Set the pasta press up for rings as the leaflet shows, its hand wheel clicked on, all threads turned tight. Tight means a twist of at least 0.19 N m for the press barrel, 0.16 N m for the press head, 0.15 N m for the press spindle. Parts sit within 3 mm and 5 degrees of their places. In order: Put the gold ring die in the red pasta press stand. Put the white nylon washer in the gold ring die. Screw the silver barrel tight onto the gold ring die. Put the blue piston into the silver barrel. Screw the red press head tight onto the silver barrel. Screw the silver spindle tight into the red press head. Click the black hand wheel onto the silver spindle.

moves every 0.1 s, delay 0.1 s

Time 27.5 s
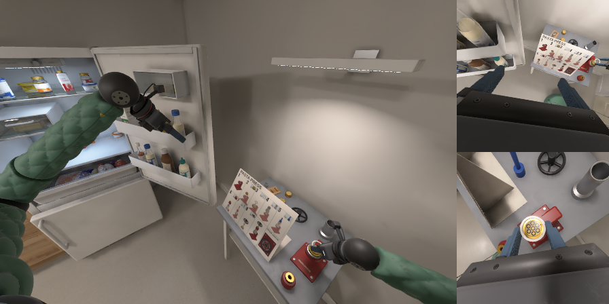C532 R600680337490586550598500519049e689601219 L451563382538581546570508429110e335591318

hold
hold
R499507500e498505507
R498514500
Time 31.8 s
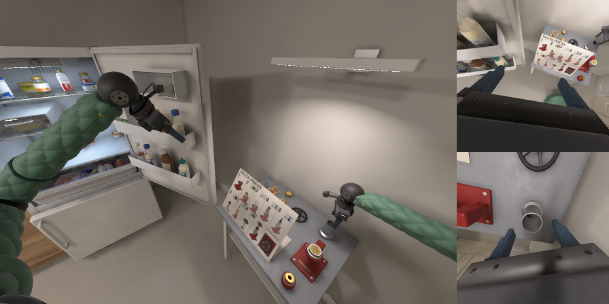C532 R642688372499600500550501587076e682604255 L450563382538581546570508429110e334590317

hold
hold
hold
R499511498
R499523497
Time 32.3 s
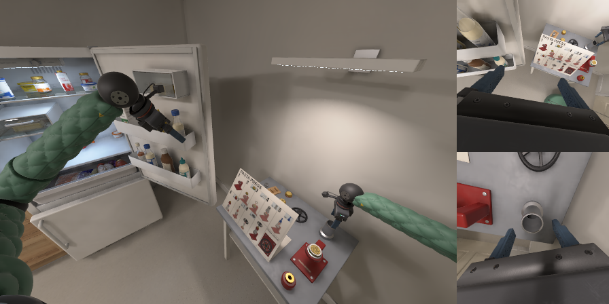C532 R642688373500600500550500587076e681605255 L450563382538581546570508429110e334590317

R499531497
R500531498
R499524499
R500515499
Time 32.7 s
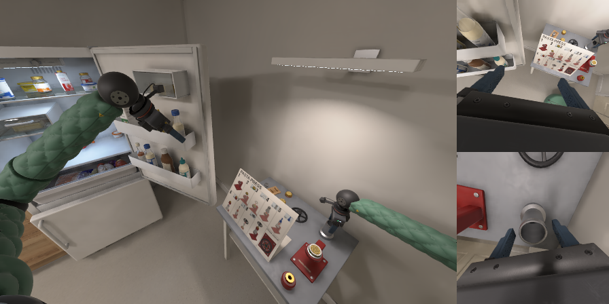C532 R642700372500600500550501587076e680609256 L450563382538580546570508429110e334590317

R500510499
R500507499
R500503499
hold
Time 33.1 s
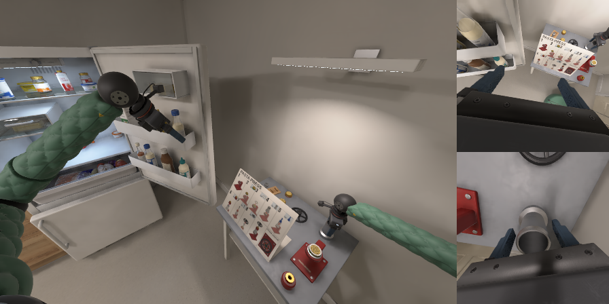C532 R641706372499600500550500587076e678611257 L450563382538580546570508429110e334590317

hold
R500499499
R500499499500500500460
R500499499500500500460
R500498499500500499460
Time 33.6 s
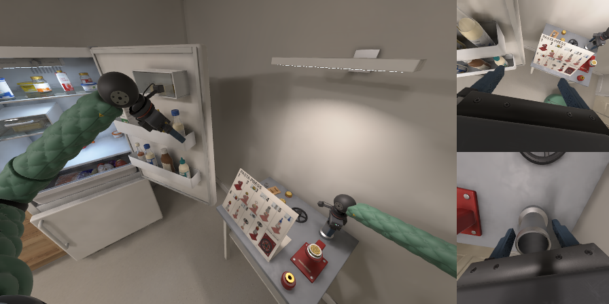C532 R642706372500600500550500587075e678612257 L450563382538581546570508429110e334590317

R500498499501500499460
R499498499501500500490
R500498499500500500490
R499496499500499500490
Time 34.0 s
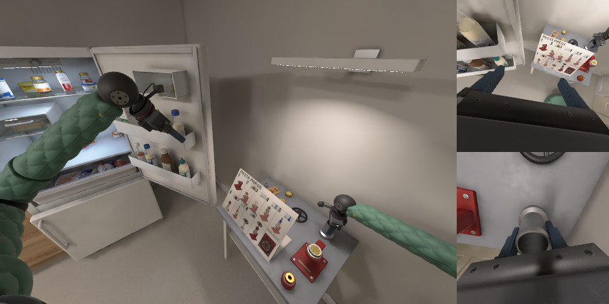C532 R642706372500600500550500587051e678612257 L450563382538580546570508429110e334590317

R498486498500497500500
R496473496500494500500
R491460491500488500500
R485453486501484500500
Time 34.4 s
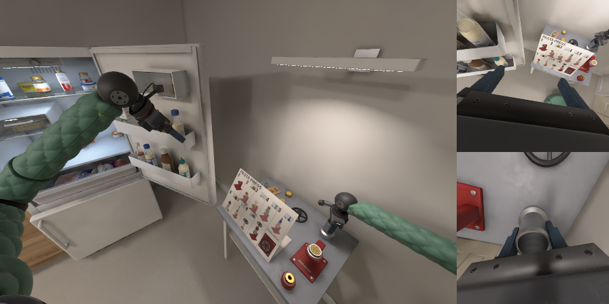C532 R640700370500600500544500590051e679610255 L450563381538581546570508429110e334590317

R481453484501482500500
R480454483500482500500
R479457483499482500500
R478457482500482500500
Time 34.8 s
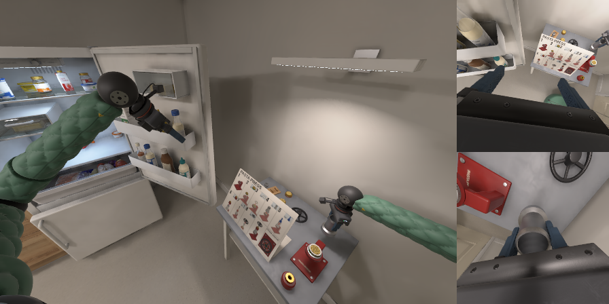C532 R633682364500600500520500598051e684602252 L450562382538580546570508429110e334590317

R477460480500481500500
R475461478500481500500
R472466476500482500500
R469471474500482500500
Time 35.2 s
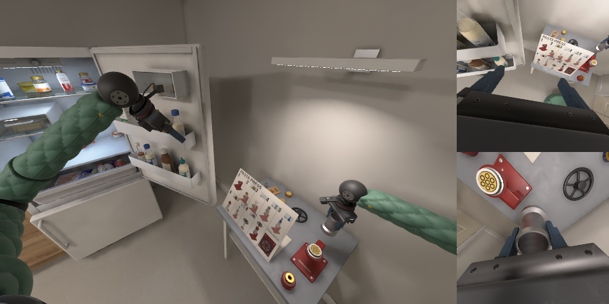C532 R623667356500600500493500600051e687595248 L450563382538581546570508429110e334590317

R466480471500482500500e501495502
R464489469500482501500e499499503
R465500470499482501500e498504504
R467506472499483500500
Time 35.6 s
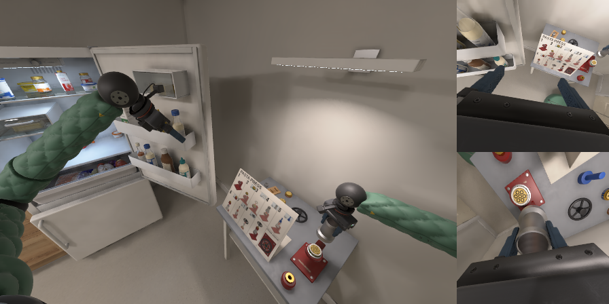C532 R609661344500600500468500595051e688592246 L450563382538580546570508429110e334590318

R475509478500487500500
R482509484500491500500
R492505492500495500500
R496503496500497500500
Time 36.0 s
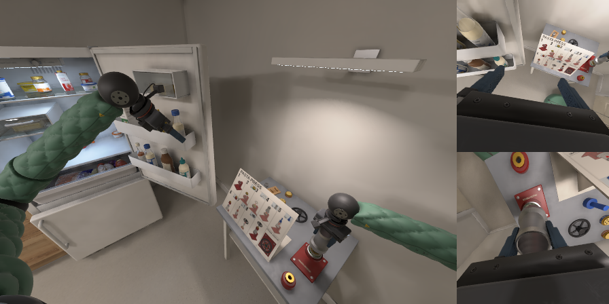C532 R600665337500600500452500588051e688595246 L450563382538581546570508429110e334591318

R499501498500498500500
hold
hold
hold
R500508499
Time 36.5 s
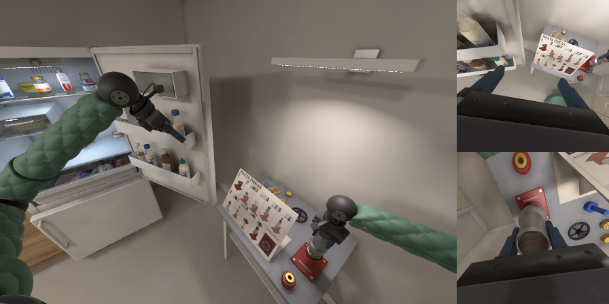C532 R600667336500600500450500586051e687595247 L450563382538581546570508429110e334591318

R500517499
R499518498
R499510499
R500506499
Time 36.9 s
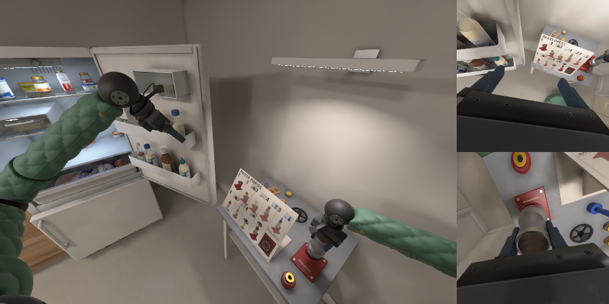C532 R599673336500600500450500586051e686598247 L450563382538581546570508429110e334591318

R500505499
R500502498
hold
hold
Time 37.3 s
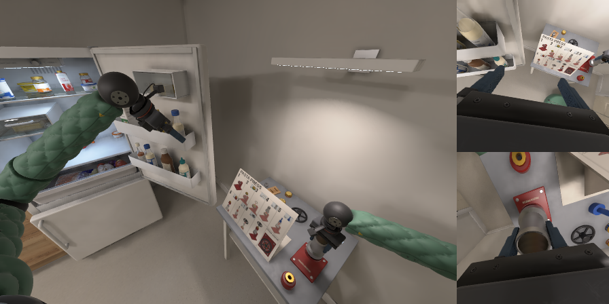C532 R600676336500600500450500586051e686599247 L450563382538580546570508429110e334591318

R499500499500521500500
R499500499500542500500
R499500499500552500500
R499500499500554500500
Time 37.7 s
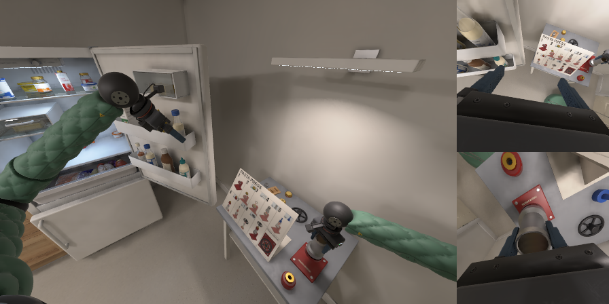C532 R600676336500600500476500597051e686600246 L450563382538580546570508429110e334591318

R499500499500554500500e496510501
R499500498500554500500
R499500498500553500500
R499500498500553500500
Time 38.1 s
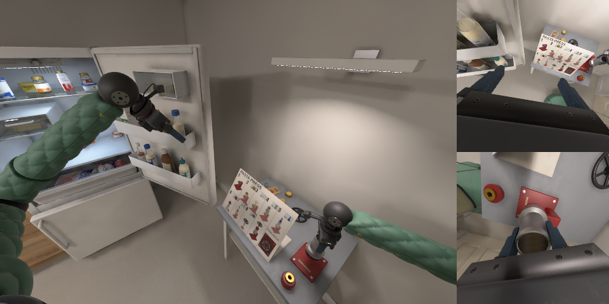C532 R600676336500600500551500586051e685604245 L450563382538580546570508429110e334591318

R499500498500553500500
R499500498500554500500
R499500498500553500500
R499500498500553500500e495513500
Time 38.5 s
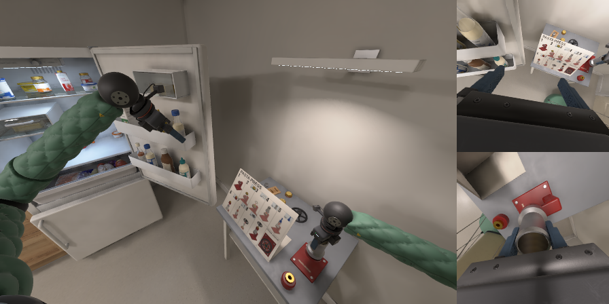C532 R600676336500600500596500527051e683608243 L450563382538580546570508429110e334591318

R499500498500554500500
R498500498500554500500
R498500498500553500500
R498500498500554500500
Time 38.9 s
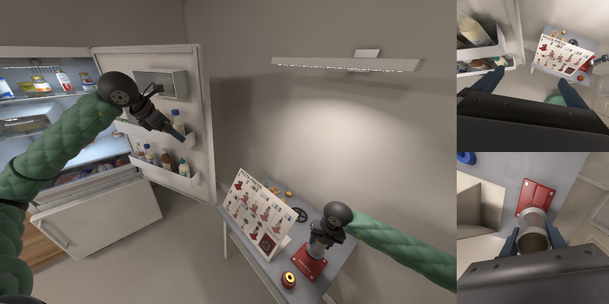C532 R600676336500600500589500454051e682612241 L450562382538580546570508429110e335590318

R498500498500554500500
R498500498500553500500e492516498
R498500498500553500500
R498500498500550500500
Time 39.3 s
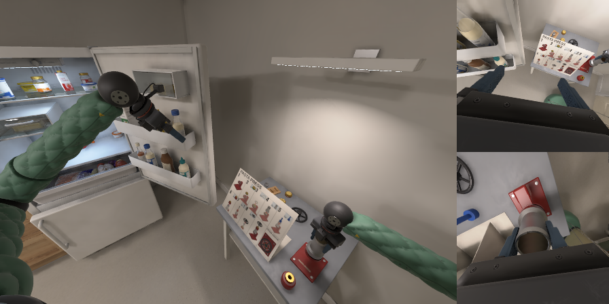C532 R600676336500600500531500405051e679618238 L450562382538581546570508429110e334591318

R498500498500532500500
hold
hold
hold
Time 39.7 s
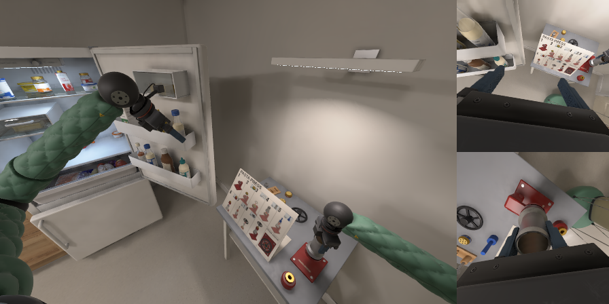C532 R600676336500600500484500401051e678622237 L450563382538580546570508429110e334591318

R498502499500500500513
hold
hold
hold
R500498499501488500500
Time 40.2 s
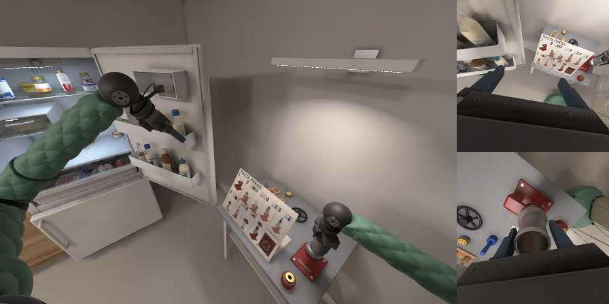C532 R600677337500600500484500401064e677623237 L450563382538580546570508429110e335591318

R500498498501467500500
R500498498500451500500
R501499498500445500500
R501499499500445500500e506485511
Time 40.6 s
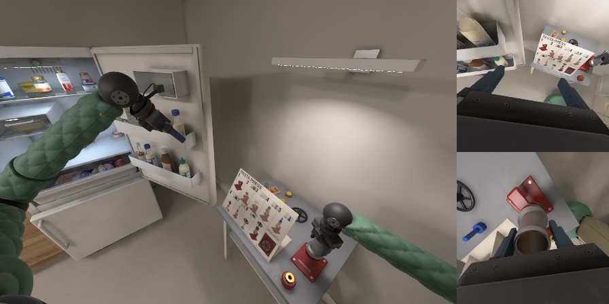C532 R599677336500600500524500403064e679619238 L450563382538580546570508429110e335591318

R500499499500445500500
R500498499500445500500
R500498499500445500500
R500499499500444500500
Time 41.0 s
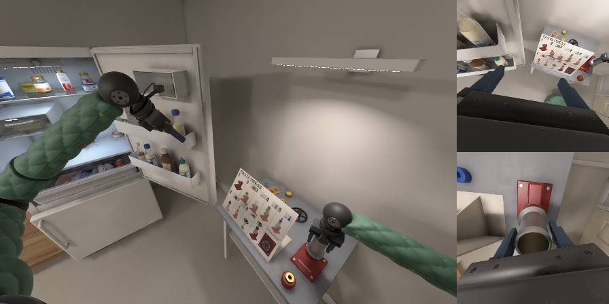C532 R600677336500600500586500449064e682613241 L450562382538581546570508429110e335591318

R500499499500445500500
R500499499500444500500
R500498499501444500500
R500499499500445500500
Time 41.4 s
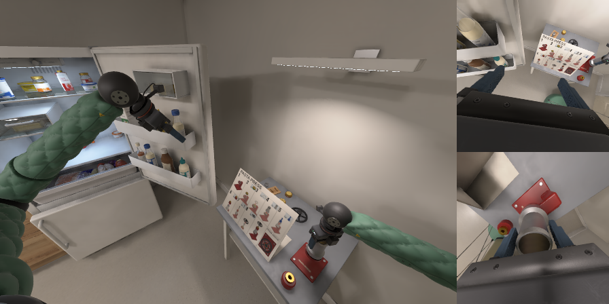C532 R599677336500600500593500537064e684607243 L450562382538580546570508429110e335591318

R501499498500445500500e502489509
R500499499500445500500
R500498499500445500500
R500499499500445500500
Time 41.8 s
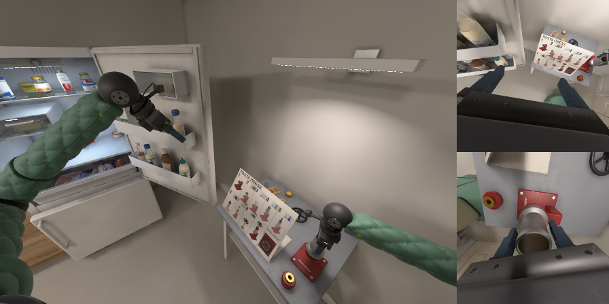C532 R600677336501600500547499588064e685604245 L450563382538580546570508429110e335591318

R500498499500445500500
R500499499500445500500
R500499499500445500500
R500499498500445500500
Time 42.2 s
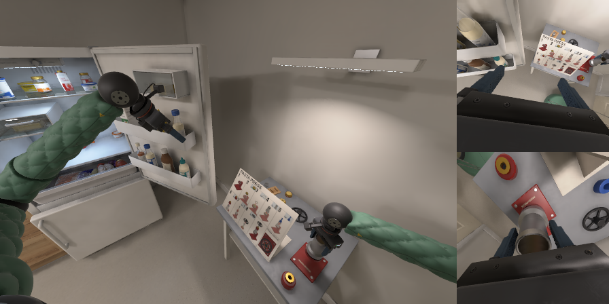C532 R599676336500600500470500595064e686600246 L450563382538580546570508429110e335591318

R500498499500444500500
R500499499500445500500e501491509
R500499499500445500500
R501499499500445500500
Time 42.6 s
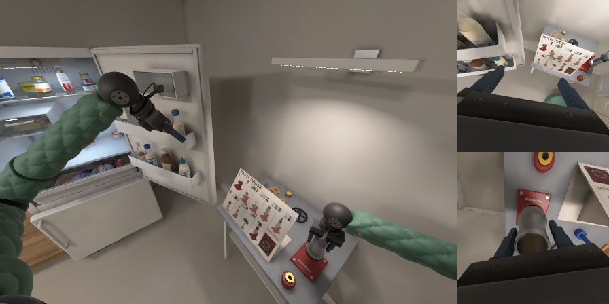C532 R599677336500600500411500545064e687597248 L450563382538580546570508429110e335591318

R500499499500445500500
R500499499500456500500
R500498499500478500500
R500499498500494499500
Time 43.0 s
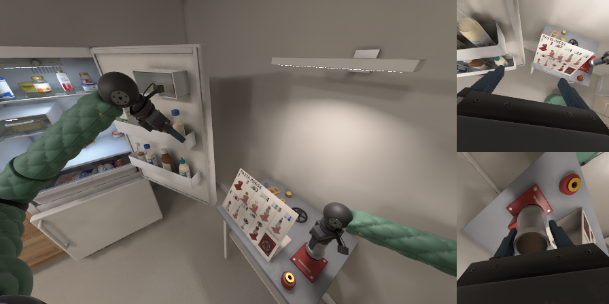C532 R600677336500600500404500473064e687593249 L450563382538580546570508429110e335591318

hold
R500499499500500500500
hold
hold
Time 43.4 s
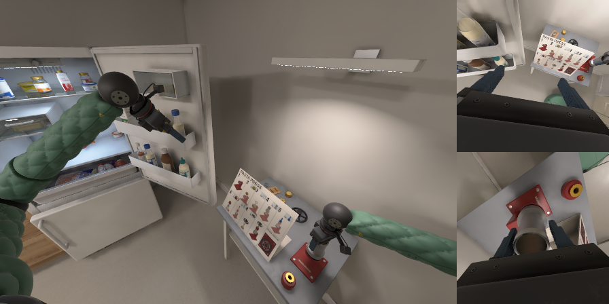C532 R600677336500600500406500467064e687593250 L450563382538580546570508429110e335591318

R500499499500500500460
R500499499500500500460
R500498499500500500460
R498498498500500500460
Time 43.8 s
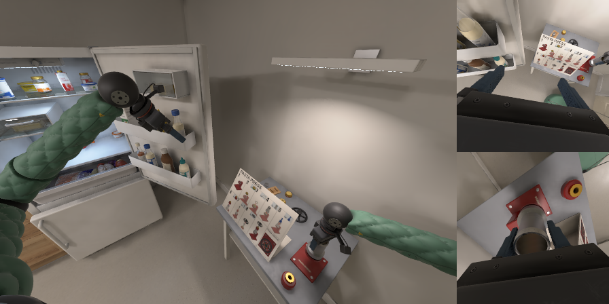C532 R600677336500600500405500467051e687593250 L450563382538580546570508429110e334591318

R498498498500500500490
R499498498500500500490
R499498498500512500490
R499498498500534500500
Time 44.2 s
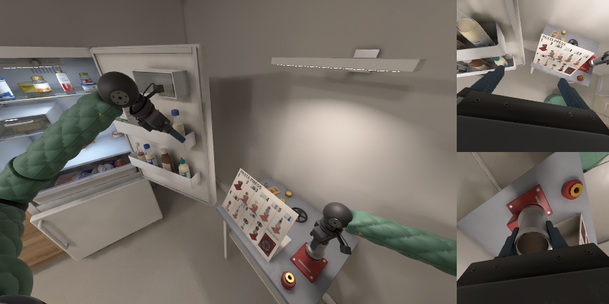C532 R600677336500600500405500469052e687593249 L450563382538581546570508429110e334590317

R498499498500551500500
R498499498500556500500
R498499498500559500500e497509502
R498499498500558500500
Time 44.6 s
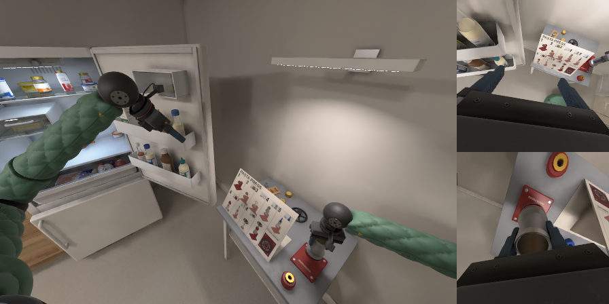C532 R600677336500600500412500547052e686597248 L450562382538581546570508429110e334590318

R498499498500557500500
R498499498500558500500
R498499498500557500500
R498499498500557500500
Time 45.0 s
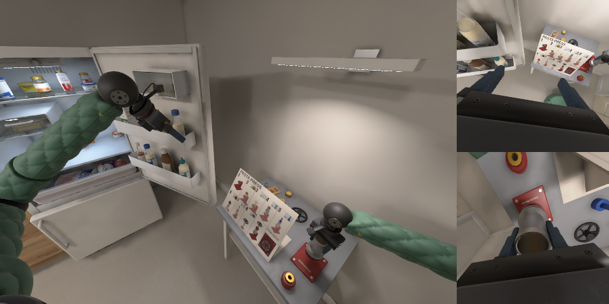C532 R600677336500600500474500597052e686600246 L450562382538581546570508429110e334590318

R498499498500559500500
R498499498500557500500e496511500
R498499499500558500500
R498499499500558500500
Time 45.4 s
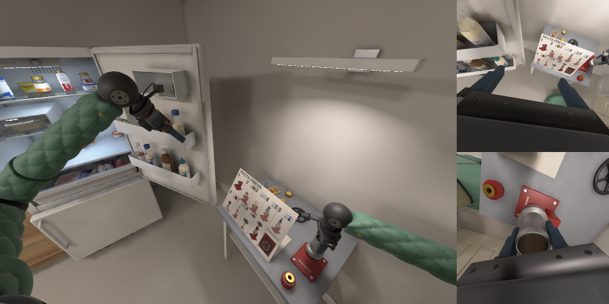C532 R600677336500600500545500590052e685603245 L450563382538581546570508429110e334591318

R498499499500558500500
R498499499500558500500
R498499499500558500500
R498499499500557500500e495512500
